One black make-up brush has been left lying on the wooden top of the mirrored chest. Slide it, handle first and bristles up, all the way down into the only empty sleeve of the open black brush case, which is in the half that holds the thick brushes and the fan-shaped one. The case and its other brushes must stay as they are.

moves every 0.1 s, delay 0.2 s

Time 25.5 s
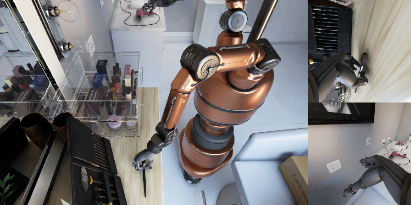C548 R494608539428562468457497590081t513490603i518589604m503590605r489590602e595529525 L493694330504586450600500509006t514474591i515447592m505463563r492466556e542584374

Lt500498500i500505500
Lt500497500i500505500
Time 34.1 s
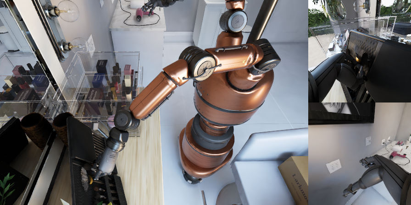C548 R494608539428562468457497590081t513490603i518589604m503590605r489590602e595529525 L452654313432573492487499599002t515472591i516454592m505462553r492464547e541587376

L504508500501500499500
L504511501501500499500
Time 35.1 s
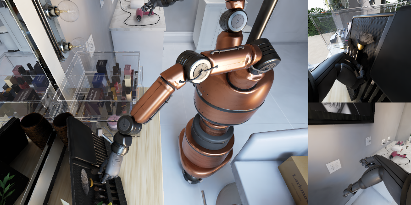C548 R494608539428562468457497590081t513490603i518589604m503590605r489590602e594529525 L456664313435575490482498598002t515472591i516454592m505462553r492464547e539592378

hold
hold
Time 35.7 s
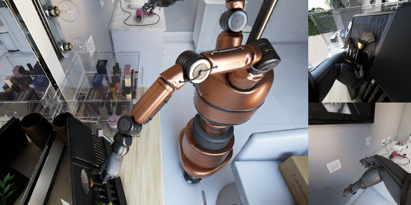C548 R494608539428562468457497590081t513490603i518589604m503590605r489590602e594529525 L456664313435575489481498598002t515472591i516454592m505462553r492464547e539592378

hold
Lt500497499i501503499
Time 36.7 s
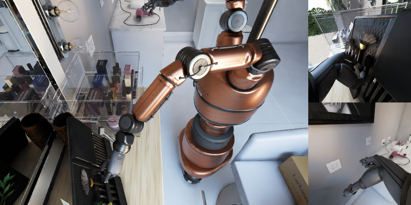C548 R494608539428562468457497590081t513490603i518589604m503590605r489590602e594529525 L458663314435575489481498598008t515475591i515449592m505462553r492464547e539589380

L531475500t499508500m500500505r500501504
L534473500t499506500r500501504
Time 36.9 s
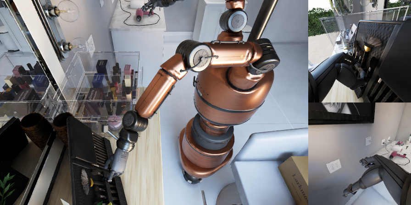C548 R494608539428562468457497590081t513490603i518589604m503590605r489590602e594529525 L462659315435575489482498598011t515477591i515445592m505463558r492465550e539584383

L535471500500499500500i500498500m500500502r500501503e493494550
L531471500e497496538
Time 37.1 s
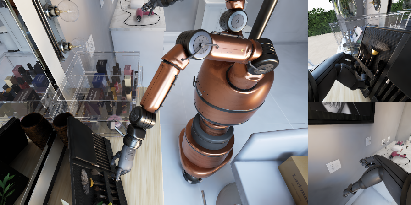C548 R494608539428562468457497590081t513490603i518589604m503590605r489590602e594529525 L469653314435575490482498598019t514482591i514438591m505463561r492465553e539577389

L526476499m500500501
L517487499
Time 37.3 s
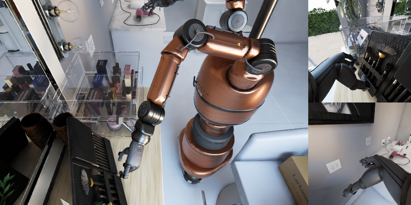C548 R494608539428562468457497590081t513490603i518589604m503590605r489590602e594529525 L477647315435575489481498598022t513484591i514437591m505463562r492466555e537576400

L506495499
hold
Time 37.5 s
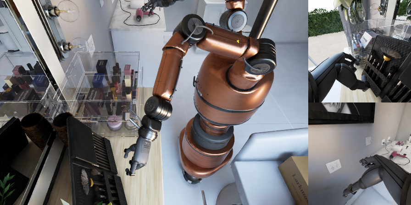C548 R494608539428562468457497590081t513490603i518589604m503590605r489590602e595529525 L482643315435575489481498598022t513485591i514437591m505463562r492466555e537575406

hold
hold
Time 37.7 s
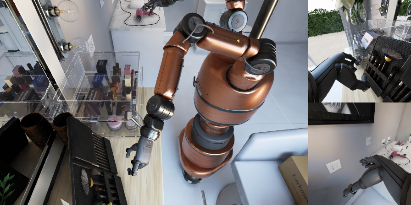C548 R494608539428562468457497590081t513490603i518589604m503590605r489590602e595529525 L482642315435575489481498598022t513485591i514437591m505463562r492466555e537575407

hold
hold
hold
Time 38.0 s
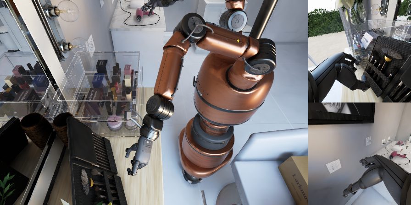C548 R494608539428562468457497590081t513490603i518589604m503590605r489590602e595529525 L482642315435575489481498598022t513485591i514437591m505463562r492466555e537575407

hold
hold
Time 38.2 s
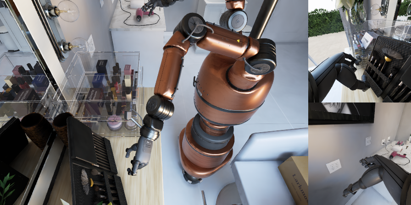C548 R494608539428562468457497590081t513490603i518589604m503590605r489590602e595529525 L482642315435575489481498598022t513485591i514437591m505463562r492466555e537575407

hold
hold
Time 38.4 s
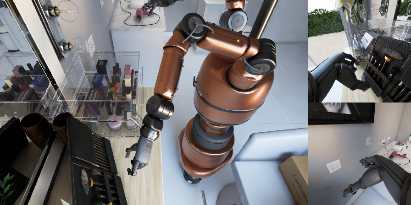C548 R494608539428562468457497590081t513490603i518589604m503590605r489590602e595529525 L482643315435575489481498598022t513485591i514437591m505463562r492466555e537575407

hold
hold
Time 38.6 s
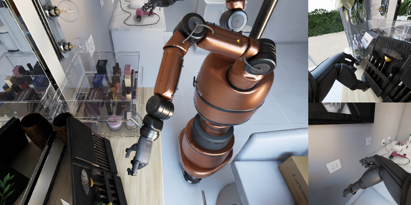C548 R494608539428562468457497590081t513490603i518589604m503590605r489590602e595529525 L482642315435575489481498598022t513485591i514437591m505463562r492466555e537575407

hold
hold
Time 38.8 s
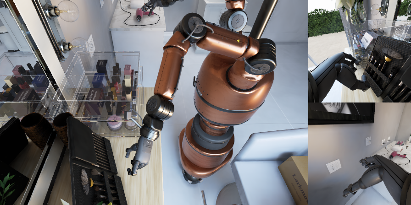C548 R494608539428562468457497590081t513490603i518589604m503590605r489590602e595529525 L482642315435575489481498598022t513485591i514437591m505463562r492466555e537575407

done
